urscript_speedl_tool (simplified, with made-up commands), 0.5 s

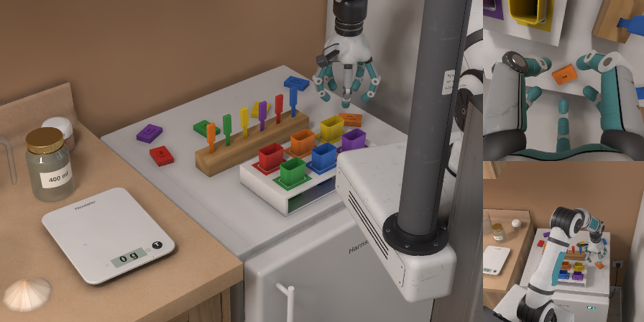R 218 905 1552, 1 100 -1, 6 1 100, 65, tips 0 -41 147, 40 -13 147, 24 33 146, -24 33 146, -43 -14 147. Base. Camera 1001, -1 57 82, 100 1 0

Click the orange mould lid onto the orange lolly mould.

speedl(in_tool([-0.026, 0.048, 0.107, -0.02, 0.02, 0.21]), a=5)
rq_move(149)
set_thumb([0.000, 0.000, 0.000])
set_index([0.000, 0.000, 0.000])
set_middle([0.000, 0.000, 0.000])
set_ring([0.000, 0.000, 0.000])
set_little([0.005, 0.002, 0.000])
set_base([0.000, 0.000, 0.000])
